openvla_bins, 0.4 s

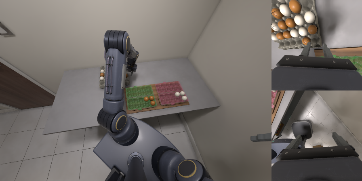R 528 223 345, 0 53 85, 82 49 -30, 110. L -69 -158 863, -22 49 84, 97 23 11, 43. Base. Head 35 58. Camera 1567, 0 -53 -85

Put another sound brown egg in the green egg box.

128 128 128 128 128 128 255 84 76 161 127 112 101 100 128 128 128 128 128
